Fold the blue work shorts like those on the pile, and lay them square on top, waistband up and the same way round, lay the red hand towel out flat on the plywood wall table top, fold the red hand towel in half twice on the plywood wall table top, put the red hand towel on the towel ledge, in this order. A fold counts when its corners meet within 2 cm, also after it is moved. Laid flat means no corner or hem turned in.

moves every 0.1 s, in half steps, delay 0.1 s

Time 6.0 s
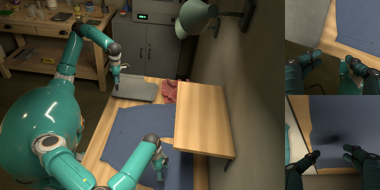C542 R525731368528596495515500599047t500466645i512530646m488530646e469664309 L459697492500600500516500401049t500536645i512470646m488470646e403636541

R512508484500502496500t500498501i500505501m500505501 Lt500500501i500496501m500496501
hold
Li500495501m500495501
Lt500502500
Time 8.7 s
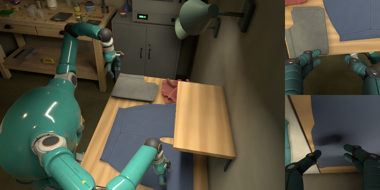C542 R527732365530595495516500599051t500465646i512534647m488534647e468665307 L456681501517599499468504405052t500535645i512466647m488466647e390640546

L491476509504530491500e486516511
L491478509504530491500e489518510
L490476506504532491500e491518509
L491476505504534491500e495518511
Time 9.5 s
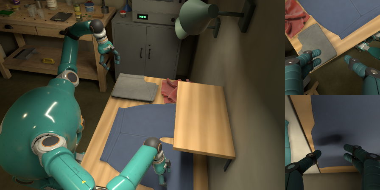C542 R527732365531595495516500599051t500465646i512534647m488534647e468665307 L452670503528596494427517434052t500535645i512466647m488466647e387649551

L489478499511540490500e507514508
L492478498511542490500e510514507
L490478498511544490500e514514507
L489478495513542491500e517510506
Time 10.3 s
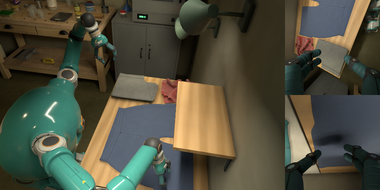C542 R527732365531595495516500599051t500465646i512534647m488534647e468665307 L448660501539592491408538497052t500535645i512466647m488466647e391654554

L514484471510532494500e548494496
L534492447500518500500e577486488
L554508424489498510500e602482477
L565522409481478517500e607480466
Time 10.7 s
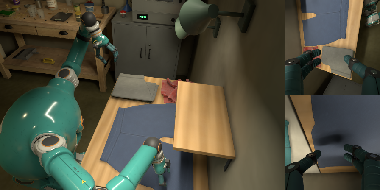C542 R527732365531595495516500599051t500465646i512534647m488534647e468665307 L453658492538592487410540516052t500535645i512466647m488466647e404653553

L563532404477466520500
L553540403479462521500
L543544405481462522500
L535546404483462523500e578494448
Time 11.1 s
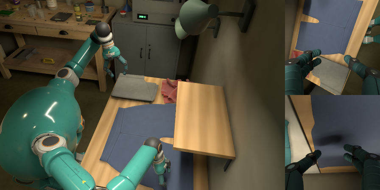C542 R527732365531595495516500599051t500465646i512534647m488534647e468665307 L467667468526595481404523484052t500535645i512466647m488466647e432649542

L528550405487460523500e570492445
L520552407490460522500
L512556408492462521500
L506558412495464520500
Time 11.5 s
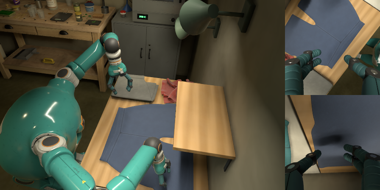C542 R527732365531595495516500599051t500465646i512534647m488534647e468665307 L471678448516597481411505455052t500535645i512466647m488466647e448649528

L500558416498464519500
L494558420499464517500
L489558424499464515500e540502435
L486560431502466514500e533498436
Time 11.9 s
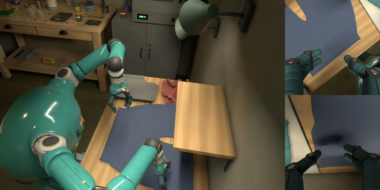C542 R527732365530595495516500599051t500465646i512534647m488534647e468665307 L470691430508598484427495432052t500535645i512466647m488466647e459649513

L482558436503468512500
L479556441504470511500
L477556447505472509500
L477554451506472507500
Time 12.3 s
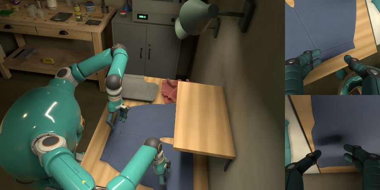C542 R527732365531595495516500599051t500465646i512534647m488534647e468665307 L466704417503599489445492417052t500535645i512466647m488466647e466651499

L477552456506474507500
L474550461506476507500
L473548467505478504500e508502451
L476544471505480503500
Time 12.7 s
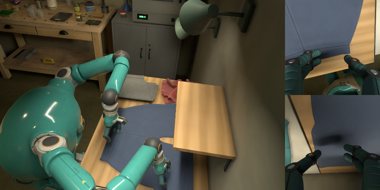C542 R527732365531595495516500599051t500465646i512534647m488534647e468665307 L461714409501600493460494408052t500535645i512466647m488466647e469653490

L479538475505482503500
L479536479504484502500
L479532483504484502500
L483528485504486502500
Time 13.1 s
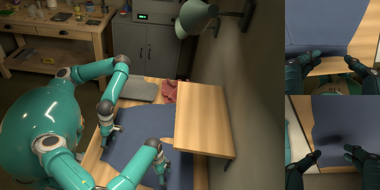C542 R527732365531595495516500599051t500465646i512534647m488534647e468665307 L455724403500600497475498403052t500535645i512466647m488466647e470654478

L486524487504490502500e500502476
L487520490502492501500e499498479
L490516493502494501500
L493512497502494501500
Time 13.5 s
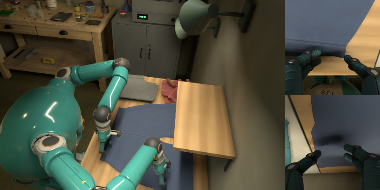C542 R527732365531595495516500599051t500465646i512534647m488534647e468665307 L453728401500600500482500402052t500535645i512466647m488466647e470654474

L495508497
hold
hold
hold
R512500494501500503500 L500504500
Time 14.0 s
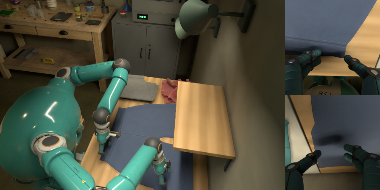C542 R527732365531595495516500599051t500465646i512534647m488534647e468665307 L452730401500600500483500401052t500535645i512466647m488466647e470655473

R523502489502500505500 L500506500
R533504482501500507500 L500510500
R541504479502500510500 L500512500
R543506479502500510500 L500514500
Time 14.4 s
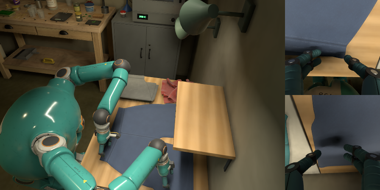C542 R533733362526596496516500599051t500465646i512534647m488534647e470666309 L452731401500600500483500401052t500535645i512466647m488466647e471656472

R543508480502500510500 L500514500
R540508481501500512500 L500514500
R538508485501500512500 L500512500
R537510487501500512500 L501512498
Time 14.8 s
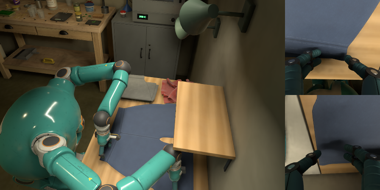C542 R541734359519598497516500599051t500465646i512534647m488534647e473668312 L452734401500600500483500401052t500535645i512466647m488466647e471657472

R537510487502500514500 L499514497
R536512488504500515500 L498514499
R533514491503500517500 L500514500
R526512492500500513500 L500510500
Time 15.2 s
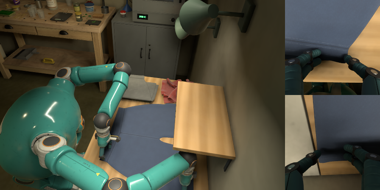C542 R549736356508600499516499599051t500465646i512534647m488534647e479671320 L452737400500600500483500401052t500535645i512466647m488466647e471659471

R520508496500500509500 L500506500
R510504498 L500504500
R503502499
R501500498500500500500
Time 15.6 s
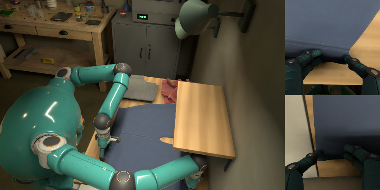C542 R553738355500600500516500599051t500465646i512534647m488534647e484674327 L452739400500600500483500401052t500535645i512466647m488466647e472660471

hold
hold
R500506500 L500504500
R500510500 L500508500
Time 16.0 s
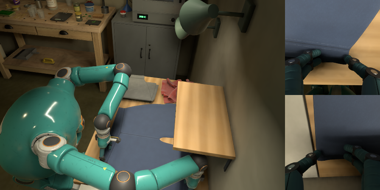C542 R553738355500600500516500599051t500465646i512534647m488534647e484674327 L452739400500600500483500401052t500535645i512466647m488466647e472660471

hold
L500502500
hold
hold
R500504500 L500504500
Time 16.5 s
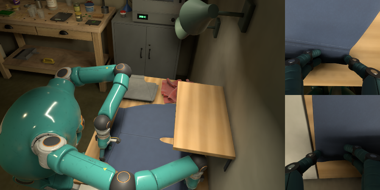C542 R553740355500600500516500599051t500465646i512534647m488534647e484675327 L452740400500600500483500401052t500535645i512466647m488466647e472661471

R500506500 L500506500
L500506500
hold
L500506500500500500500
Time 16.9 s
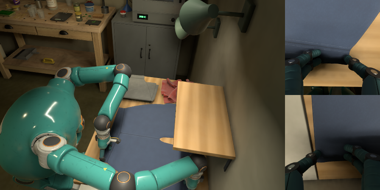C542 R553740355500600500516500599051t500465646i512534647m488534647e484675327 L452740400500600500483500401052t500535645i512466647m488466647e472661471

hold
hold
R500502500 L499508502
R500506500 L499510502
Re498496499 L500510500
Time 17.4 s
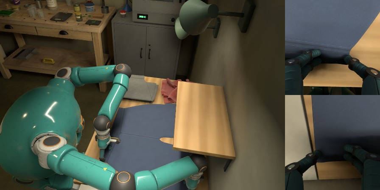C542 R553741355500600500516500599051t500465646i512534647m488534647e484675327 L452740400500600501483501401052t500535645i512466646m488466647e472661470

L500510500
hold
Ri500501500m500501500
hold
R500504500 L500506500
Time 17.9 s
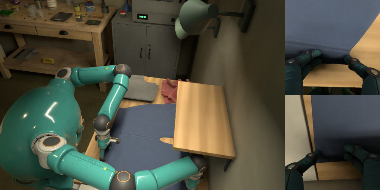C542 R553741355500600500516500599051t500465646i512534646m488534646e484675327 L452740400500600501483501401052t500535645i512466646m488466646e472661470

L500504500m500499500
R500504500
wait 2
R502504501t500502500i500499501m500499501 L501504503t500498500i500501501m500502501
R501504503t500506499i500496500m500496500 L500504504t500493499i500505500m500504500
R500504504t500514497i500490499m500490499 L502504505t500483496i500512498m500512498
R502504505t500523493i500483496m500483496 L502504505t500474492i500520495m500520495
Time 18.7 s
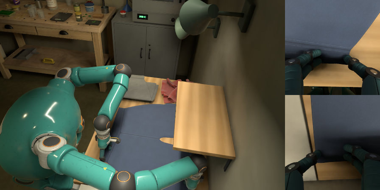C542 R553741355500600501516499599046t500469645i512532646m488532646e484675328 L452740401500600500483500401046t500532645i512468646m488468646e472661471

R502504505t500524492i500480495m500480495 L500504504t500475491i500522494m500521494
Rt500516495 L500502504t500485496i500515497m500515497
R501500503t500486505i500507503m500507503 Lt500497501i500506500m500506500
R502500505t500483507i500510504m500510504 L500500504t500503504i500500502m500500502
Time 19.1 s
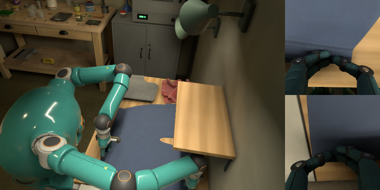C542 R553742356500600500516500599005t500492638i512514642m488514642e484675328 L452740402500600500483500401001t500506637i512489641m488488641e472661472

R502500505i500510504m500510504 L502500505t500507505i500496503m500496503
R500502504t500496502i500504502m500504502 L502502505t500511505i500492503m500492503
R500502504t500500501i500501501m500501501 L502502505t500513504i500490503m500490503
R501504507t500506499i500497500m500497500 Lt500509503i500492503m500493503e498490504
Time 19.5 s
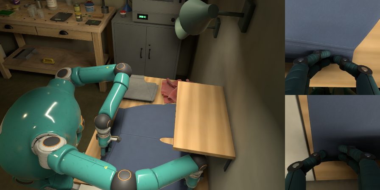C542 R553741357500600500516500599026t500477645i512521646m488521646e485675329 L452740403500600500483500401012t500514643i512486644m488485644e472661473

R501504507t500513496i500491498m500491498 L502502505t500507502i500493503m500494503
R502504505t500517494i500488497m500488497 L500502504t500506502i500493502m500495502
R501502503t500511496i500491497m500491497 Lt500506502i500493502m500494502
Rt500503500i500496500m500496500 Lt500506502i500493502m500493502
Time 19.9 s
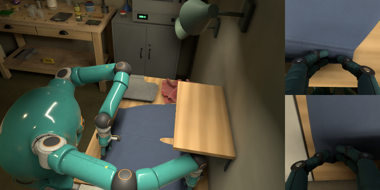C542 R554742358500600500516500599004t500491641i512512644m488512644e485675330 L453740404500600500483500401019t500519645i512483646m488483646e472660474

R500500500t500497502i500500501m500500501 Lt500506502i500493502
Rt500496503i500502502m500502502 Lt500506502i500493503m500493502
Rt500496503 Li500493503m500493502
Rt500497502i500502501m500502501 Lm500493502
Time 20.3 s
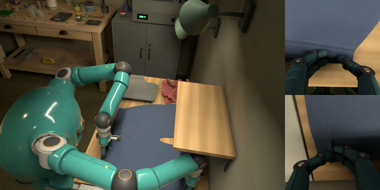C542 R554741358500600500516500599005t500488643i512511645m488511645e485675330 L453740404500600500483500401022t500520645i512482646m488481646e472660474

Ri500502501m500502501 L500504500t500507501i500492502m500493502
Rt500498501i500502501m500502501 Lt500508502i500491502m500493502
Rt500495502i500505502m500505502 Lt500517501i500481501m500483501
R499500497t500486502i500514502m500514502 L501502498t500522499i500474500m500476500
R500498496t500479501i500521501m500521501 L499500497t500522498i500473499m500475499
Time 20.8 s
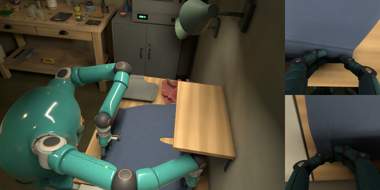C542 R554741358500600500516500599008t500487644i512512645m488512645e485675330 L453740404500600500483500401032t500526646i512478647m488477647e472660474

R501498494502500501500t500480501i500521501m500521501 L498498495500500500500t500520499i500478499m500480499
R499498493t500484500i500518500m500518500 L497498492t500512499
R499498493t500492500m500513500 L498498490502500501500t500491500i500508500m500508500
R498498495501500498500t500498500i500503500m500504500 L500498491t500475497i500523498m500522498
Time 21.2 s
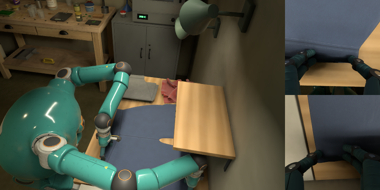C542 R553741357500600501516499599051t500465646i512533647m488533647e485675329 L452739403500600501483501401076t500546645i512452646m488453646e471660473

R499500493 L500500491501500498500t500464492i500532495m500531495
R499500493502500501500t500505500i500496500m500495500 L499500493t500470491i500527495m500526495
R498500495502500501500t500509498i500493499m500492499 L501500494t500508503i500498502m500498502
R496500494t500501500i500499500m500498500 L501500494502500501500t500523507i500485504m500485504
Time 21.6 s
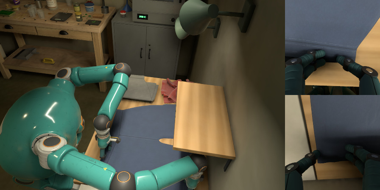C542 R553740356500600502516498599053t500465646i512535647m488536647e484675327 L452739401501600502484502401011t500511638i512482642m488483642e471659470

R498500495t500497500 L501500494
R500500496 L500500496
Lt500504500
hold
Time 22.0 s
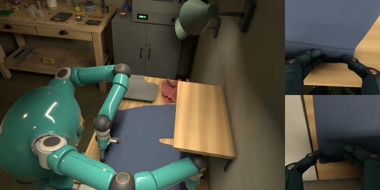C542 R553740355500600502516498599053t500464645i512534647m488535647e483675326 L452739400500600503484503401052t500535646i512466647m488466647e471660469

Lt500502500m500499500
hold
R500504500 L500502500
R500508500 L500506500
R500510500 L500510500t500502500
R500510500 L500510500
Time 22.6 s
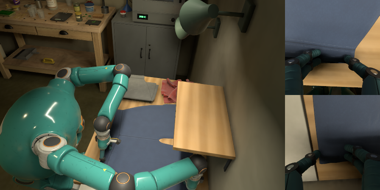C542 R553741355500600502516498599053t500464645i512535647m488535647e484675326 L452740400500600503484503401053t500535645i512466647m488466647e471660469

R500510500500500500500 L500508500
hold
Lm500499500
Ri500502500m500502500
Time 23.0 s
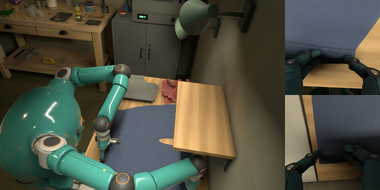C542 R553741355501600503516497599053t500464645i512534646m488534646e483676326 L452740400501600503484503401053t500536645i512466646m488466646e471660468

Lt500503500i500499500
Ri500502501 L500504500i500498501
Ri500502501 L500500500m500499501
R500510500m500502501 L499496497
Rt500500501 L499494497t500503501
R500512500 L501496494m500499500
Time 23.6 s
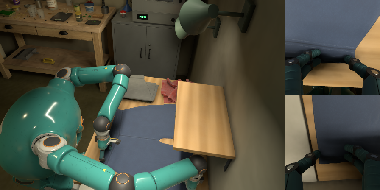C542 R553741355501600503516497599053t500464645i512534646m488534646e483676326 L452739400500600503483503401054t500536645i512465647m488465647e471660468

Ri500503501 L502498487
R500514500 L499498484i500501500m500501500
Rt500499500 L501500485t500501500
Ri500503501m500502501 L501504489t500499500m500501500
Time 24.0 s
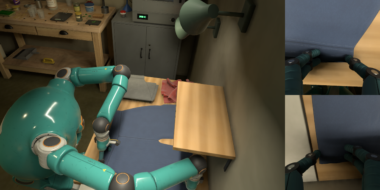C542 R553741355501600503516497599053t500464646i512535646m488535646e483676326 L452739397500600503484503401056t500538646i512464647m488465647e471660467

R500516500 L501508494
L502510496
Rm500503501 L503514499t500501500
L503512499i500500499
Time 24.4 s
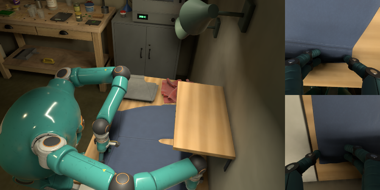C542 R553741355501600503516497599053t500464645i512534646m488534647e483676326 L452740396500600502483502401052t500534645i512465647m488465647e471661465

Lt500503500
hold
Ri500504502 Lt500504501i500501500
Rt500501500i500501501m500501500 Lt500502501m500502500
Rt500503500i500498500m500498500 L502510501t500498500i500502500
R501516503t500508499i500494499m500494499 L503510504t500493499i500506500m500506499
R500516504t500516497i500489498m500488498 Lt500485497i500512499m500512498
R500516504t500524493i500483496m500483496 L502510505t500478494i500518497m500518497
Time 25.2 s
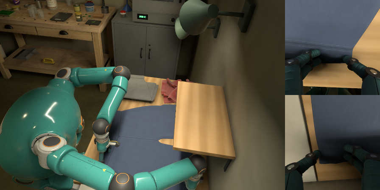C542 R553741355501600503516497599048t500467645i512532646m488532646e483676326 L452740397500600503484503401047t500531645i512466646m488467646e471661465

R501516503t500525492i500480496m500480496 L502510505t500478493i500520496m500520496
R500512500t500514496i500486498m500486498 L503508504t500486496i500515497
R500510500t500504501i500494501m500493501 L503506504t500496501i500508500m500508500
Rt500497503i500499502m500499502 L500504504t500502503i500502501m500502501
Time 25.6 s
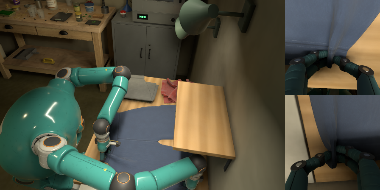C542 R553742357501600503516497599007t500489640i512514642m488514643e484676327 L452741398500600503484503401006t500509639i512485643m488486643e471661466

R499510502t500496503i500502502m500501502 L500502504t500505503i500499502m500499502
R501510503t500493503i500505502m500505502 L502504505t500507503i500496502m500495502
R501510503t500489503i500509503m500509503 Lt500512504i500492503m500491503
R500510504t500489504i500510504m500510504 L502506505t500511503i500491503m500491503
